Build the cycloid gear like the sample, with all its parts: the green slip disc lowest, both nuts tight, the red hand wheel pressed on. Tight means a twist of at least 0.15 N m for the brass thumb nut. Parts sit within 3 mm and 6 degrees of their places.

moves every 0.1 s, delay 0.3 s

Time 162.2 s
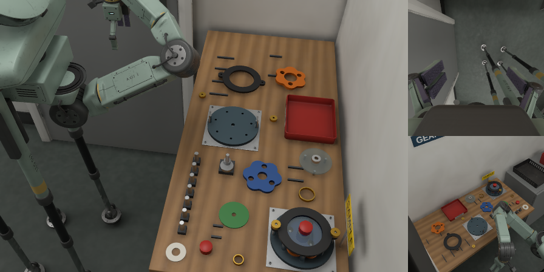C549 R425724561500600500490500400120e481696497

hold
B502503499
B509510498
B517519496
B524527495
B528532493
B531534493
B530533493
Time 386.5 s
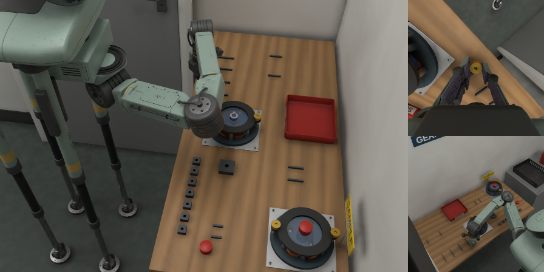C549 R495770550500600500441500581024e497712459

R503471484499490501500
R504486476499485500500
R505496472500482500500e481504475
R506499472500482500500e478499475
R505500472499483500500e475493476
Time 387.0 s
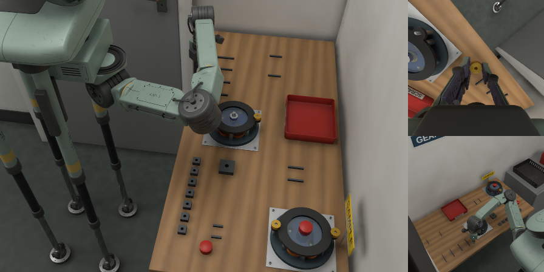C549 R496755545500600500432500574024e493709454

R505500473499483500500e477498478
R505500472500482500500e478506479
R505500473500483500500e478505480
R505500473499483500500e476498482
R505500474499483500500e475494484
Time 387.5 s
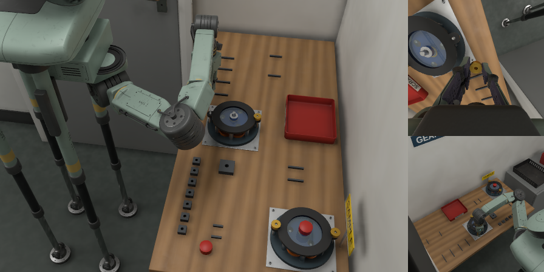C549 R499754529500600500412500547024e480709440

R505503478499486500500e477493486
R504507483500489500500e484500490
R502510491500494500500
R500511497500498500500
R500508499
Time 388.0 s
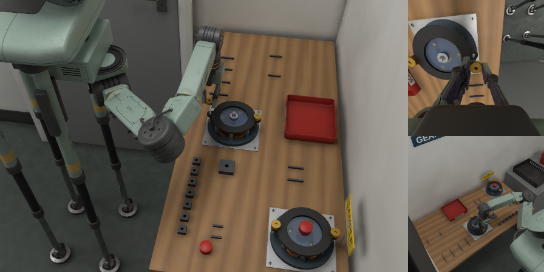C549 R502755517500600500402500521024e470708433

hold
hold
hold
hold
hold
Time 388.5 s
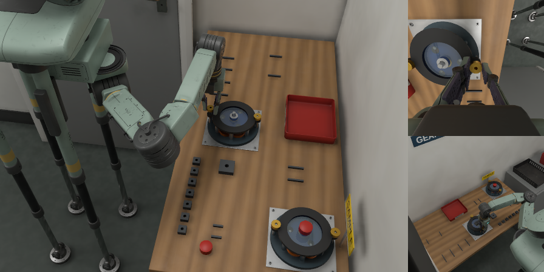C549 R502759514500600500401500516024e468710431

hold
R500501500
R499502500
R499503500
R500504500
R500505500
R500506500
R500504500
R500502500
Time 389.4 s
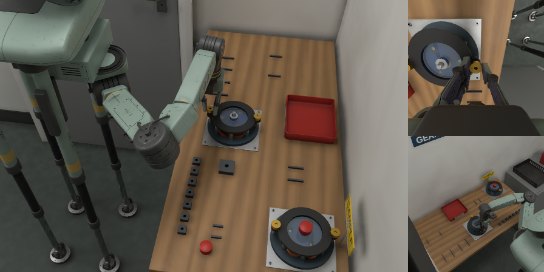C549 R502760514500600500401500516024e468711431

hold
hold
R500501500499521499500
R500501500499542499500
R500501500500550500500
R500501500500550500500
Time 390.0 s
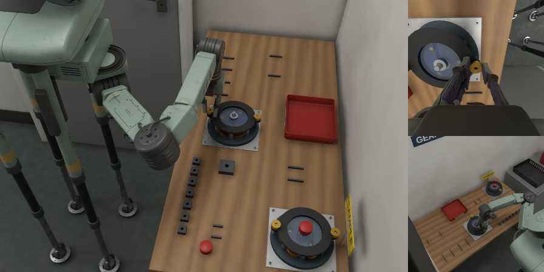C549 R502762514500600500401500516024e468712431

R500501500500551500500
R500501500500550500500e495489502
R500501500500550500500e499497501
R500501500500550500500e501502500
R500501500500550500500e500500500
